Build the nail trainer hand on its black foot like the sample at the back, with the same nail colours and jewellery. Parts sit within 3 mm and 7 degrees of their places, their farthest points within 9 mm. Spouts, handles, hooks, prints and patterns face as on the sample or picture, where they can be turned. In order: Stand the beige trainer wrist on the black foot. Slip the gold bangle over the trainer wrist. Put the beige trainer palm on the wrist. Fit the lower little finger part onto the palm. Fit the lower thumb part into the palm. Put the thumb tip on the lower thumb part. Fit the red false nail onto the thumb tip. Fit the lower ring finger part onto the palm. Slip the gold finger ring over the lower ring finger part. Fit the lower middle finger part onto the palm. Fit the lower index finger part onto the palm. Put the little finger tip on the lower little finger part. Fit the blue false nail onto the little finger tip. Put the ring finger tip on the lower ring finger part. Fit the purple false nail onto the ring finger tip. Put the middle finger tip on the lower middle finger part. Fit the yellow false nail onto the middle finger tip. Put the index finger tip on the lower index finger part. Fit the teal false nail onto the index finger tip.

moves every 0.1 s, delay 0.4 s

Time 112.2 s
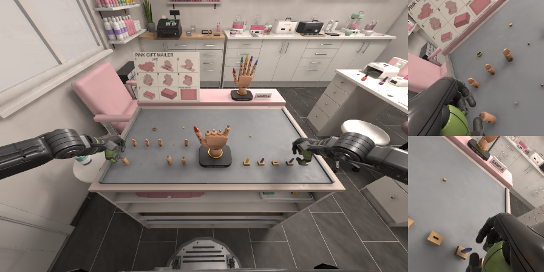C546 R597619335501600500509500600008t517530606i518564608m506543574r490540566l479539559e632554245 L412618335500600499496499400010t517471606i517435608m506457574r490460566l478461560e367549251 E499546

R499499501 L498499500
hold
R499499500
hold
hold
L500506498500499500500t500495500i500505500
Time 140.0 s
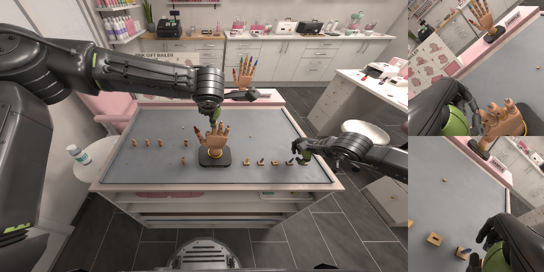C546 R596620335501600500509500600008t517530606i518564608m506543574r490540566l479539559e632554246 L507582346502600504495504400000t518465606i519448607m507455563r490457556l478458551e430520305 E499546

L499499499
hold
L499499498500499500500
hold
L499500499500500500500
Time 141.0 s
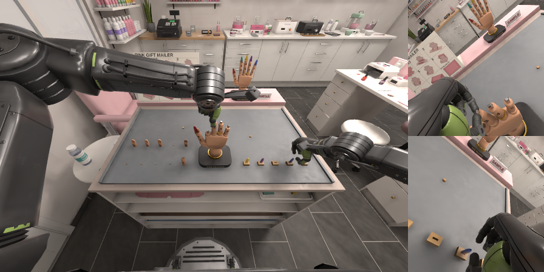C546 R596620335501600500509500600008t517530606i518564608m506543574r490540566l479539559e632554245 L507582345501600503496503400000t518465606i519448608m507455563r490457556l478458551e430519304 E499546

L499498499t499509500i498486499m500501506r500501502l501502503
L498495499t500503500i499491500m500502507r500502506l501502505
L498488499t500499500m499501507r500501504
L495484497t500497500m499500505r500501507
L487485495i500501500m500500504r500501505l500500502e490491493
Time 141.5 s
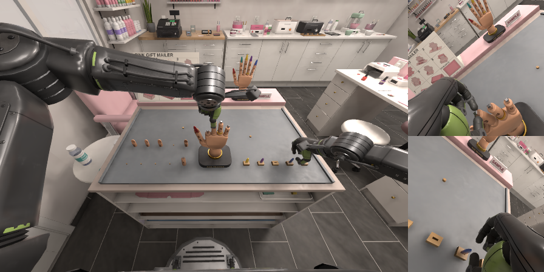C546 R596620335501600500509500600008t517530606i518564608m506543574r490540566l479539559e632554245 L507581345501600503496503400008t518471607i518441608m507455564r490457556l478459551e430519304 E499546

L476492491499499500500r500501503e481493491
L464502487498498501500r500500502l500500502e470499491
L456512485498498501500r500500501l500500502e464505490
L456516485e462507488
L460519486499499501500
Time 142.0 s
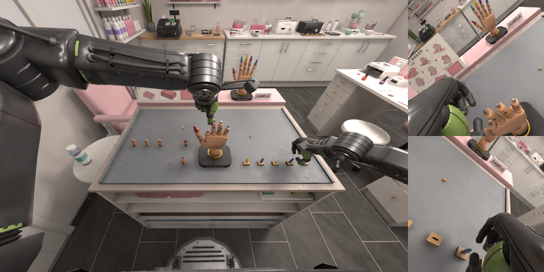C546 R596620335500600500509500600008t517530606i518564608m506543574r490540566l479539559e632554245 L503575344501600503496503400011t517471607i517434608m506457573r490460565l479461557e427516302 E499546

L468524488499498501500
L477531491
L485537494499499500500
L490542496e497520507
L495544498
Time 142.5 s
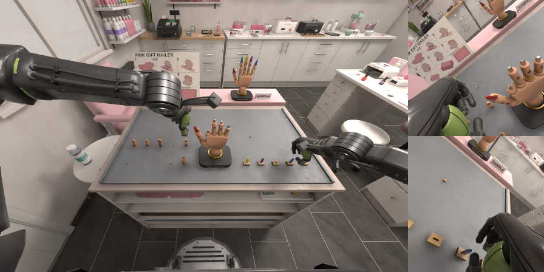C546 R597619335501600500508500600008t517530606i518564608m506543574r490540566l479539559e632554245 L482584337500600501499501400010t517471607i517435608m507457574r490460566l478461559e409519296 E499546

L498542499
L499537499
L499528499500500500500
L499520499e505510505
L499512499
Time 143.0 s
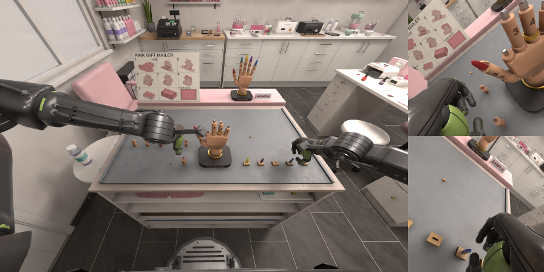C546 R597620335501600500509500600008t517530606i518564608m506543574r490540566l479539559e632554245 L476606334500600499500499400010t517471607i517435608m507457574r490460566l478461559e404530298 E499546

hold
L499500498
L499499499
hold
L499501499500501500500t500495500i500505500
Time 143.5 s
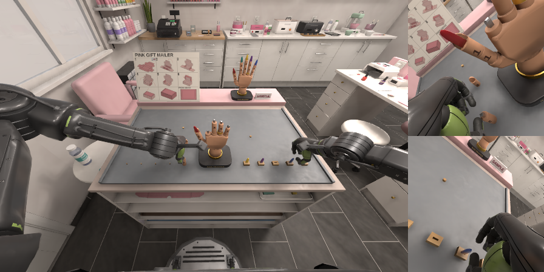C546 R597620335501600500509500600008t517530606i518564608m506543574r490540566l479539559e632554245 L476619334500600499500499400010t517471607i517435608m507457574r490460566l478461559e406539302 E499546

L499506499
L499511500500501501500i501505500
L499511500i501505500
L499508499500501500500t500499500i500505500
Lt500499500i500505500
Lt500498500i500505500
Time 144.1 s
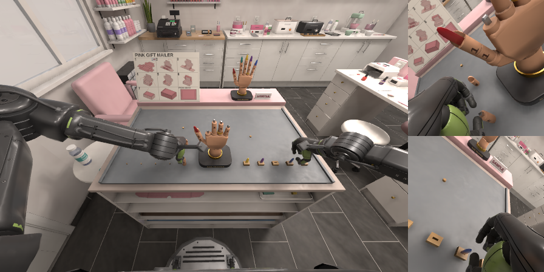C546 R597620335501600500509500600008t517530606i518564608m506543574r490540566l479539559e632554245 L476620334500600499500499400005t517468607i518438608m507457574r490460566l478461559e405540302 E499546

L499499499t500497500i501505500
Lt500499500i500502500
Lt501495497i501505496m500500499r500500499
Lt502488492i503512491m500500497r500500497l501500498
Lt503482488i504517487
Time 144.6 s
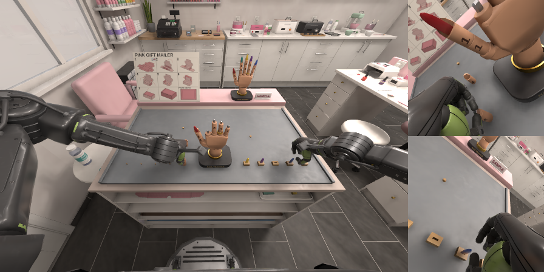C546 R597620335501600500509500600008t517530606i518564608m506543574r490540566l479539559e632554245 L476624334499600499498499400000t517465607i519445608m507457574r490460566l478461559e406542303 E499546

Lm500500497r500500497l501499497
L499496499t502482489i504518488m500500497r500500497
L499489499i504518487m500500497r500500497l500500498
L500478499m500500497r500500497l500500498
L500465499e496476493
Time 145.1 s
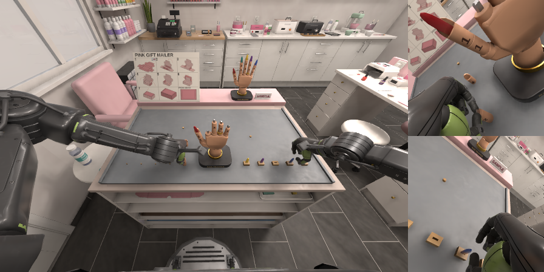C546 R597620335501600500509500600008t517530606i518564608m506543574r490540566l479539559e632554245 L476624334499600499498499400000t518463606i519447608m507457571r490460564l479461557e406542302 E499546

L500456498t502482488m500500497r500499497l500499498e498472491
L504452496500500499500e498472490
L510453492e502473492
L517455488501501498500m500499498r499499498l500499498e509475495
L523459488502501498500e514477498
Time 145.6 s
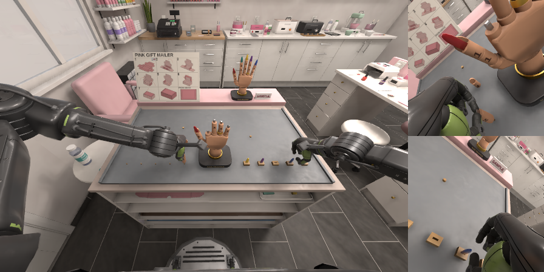C546 R597620335501600500509500600008t517530606i518564608m506543574r490540566l479539559e632554245 L476615334499600499498499400000t518463606i519447608m507457567r490460560l479460554e405536301 E499546

L525465495502501497500e517481500
L526470505501501497500m500499499r500498499
L526475519501501497500
L524481527502501497500
L520486528502501497500
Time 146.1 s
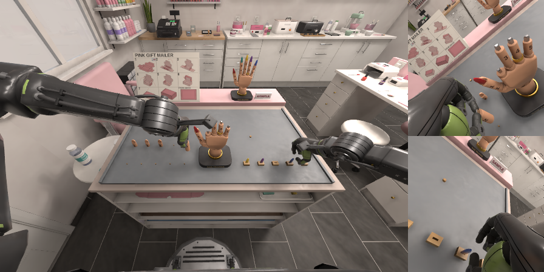C546 R597620335501600500509500600008t517530606i518564608m506543574r490540566l479539559e632554245 L484590331501600501497501400000t518463606i519447608m507456564r490458557l478458552e408522297 E499546

L516491523
L509499513501500499500
L503503504501500499500
hold
L499500499
